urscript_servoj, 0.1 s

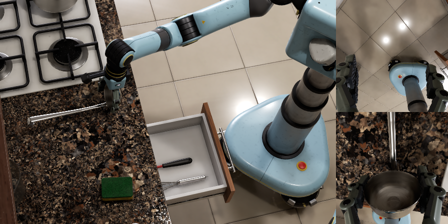R joints 49 41 73 33 -108 -155, 564 -559 489, 23 -5 -97, -60 -79 -10, 79. L joints 52 0 66 0 -115 0, 615 241 400, 0 0 -100, 0 -100 0, 104. Torso joints 402. Camera 1255 -41 2103, -42 -18 -89, -51 86 6
servoj([0.8473, 0.7201, 1.2773, 0.5800, -1.8913, -2.7053]) # right
rq_move(61) # right
servoj([0.9126, 0.0001, 1.1451, 0.0007, -2.0024, 0.0003]) # left
rq_move(0) # left
set_torso([0.402])

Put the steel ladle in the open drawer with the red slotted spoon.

servoj([0.6579, 0.7926, 1.5762, 0.7594, -1.8743, -2.6121]) # right
rq_move(85) # right
servoj([0.9116, 0.0003, 1.1477, 0.0002, -2.0027, 0.0002]) # left
